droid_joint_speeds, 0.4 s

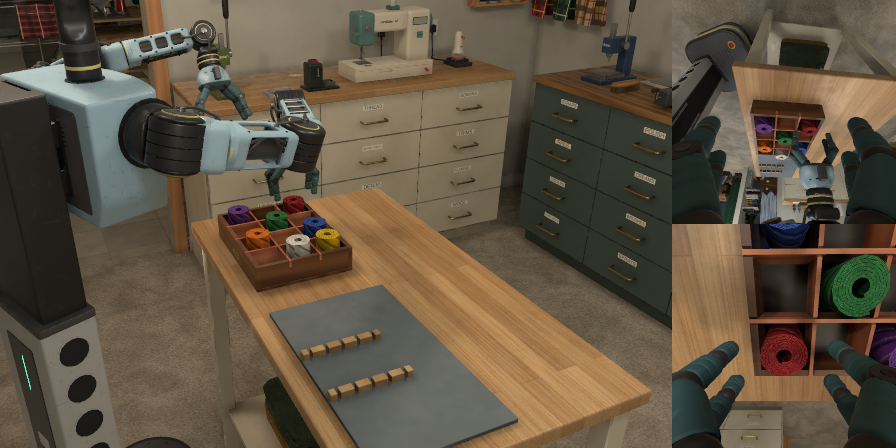R joints 75 8 -79 64 -108 91 77, 541 -13 109, 0 0 -100, -92 38 0, 81, tips 19 -49 131, 19 48 131, -19 48 131, -19 -48 131. L joints 88 49 -79 71 -65 95 8, 533 236 250, -14 -46 -88, 95 -30 0, 112, tips 19 66 131, 19 -66 131, -19 -66 131, -19 66 131. Torso joints 733. Base. Camera -504 -1116 748, 66 61 -44, 67 -74 0

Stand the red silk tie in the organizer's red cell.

[0.23, 0.35, 0.19, 0.49, 0.22, 0.37, 0.13, 0.24, 0.000, 0.000, 0.000, 0.000, 0.000, 0.000, 0.000, 0.000, 0.000, 0.000, 0.000, 0.000, 0.00, 0.00, 0.00, 0.00, 0.00, 0.00, 0.00, 0.00, 0.000, 0.000, 0.000, 0.000, 0.000, 0.000, 0.000, 0.000, 0.000, 0.000, 0.000, 0.000, 0.000, 0.000, 0.000, 0.000]
